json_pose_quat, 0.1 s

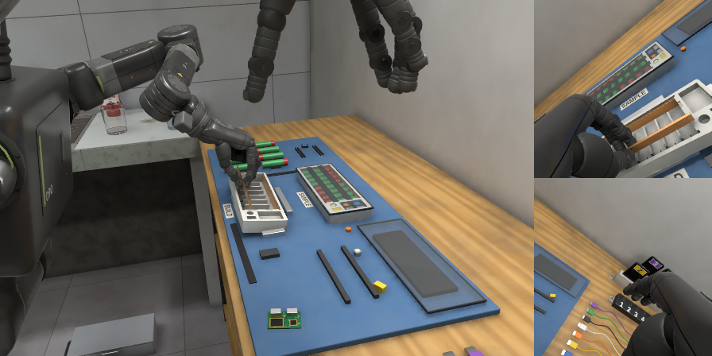R 445 -340 338, 0 0 -100, 100 0 0, 96, tips 15 -12 123, 21 106 124, 4 106 125, -13 107 122, -28 104 102. L 424 84 64, 11 0 -99, -99 -4 -11, 0, tips 14 -41 124, 24 -53 126, 6 -54 125, -10 -43 56, -22 -42 51. Base. Camera 329 -665 407, 17 90 -41, 98 -21 -5
{"right": {"position": [0.445, -0.340, 0.338], "rotation": [0.001, -0.707, -0.707, 0.000], "gripper": 0.096, "thumb": [0.015, -0.012, 0.123], "index": [0.021, 0.106, 0.124], "middle": [0.004, 0.106, 0.125], "ring": [-0.013, 0.107, 0.122], "little": [-0.028, 0.104, 0.102]}, "left": {"position": [0.424, 0.084, 0.064], "rotation": [0.037, -0.721, 0.690, -0.042], "gripper": 0.000, "thumb": [0.014, -0.041, 0.124], "index": [0.024, -0.053, 0.126], "middle": [0.006, -0.054, 0.125], "ring": [-0.010, -0.043, 0.056], "little": [-0.022, -0.042, 0.051]}, "base": [0.000, 0.000, 0.000]}

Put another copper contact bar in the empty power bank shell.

{"left": {"position": [0.423, 0.083, 0.066], "rotation": [0.033, -0.721, 0.691, -0.038], "thumb": [0.016, -0.057, 0.118], "index": [0.021, -0.043, 0.122], "middle": [0.006, -0.046, 0.121], "ring": [-0.011, -0.042, 0.056]}}
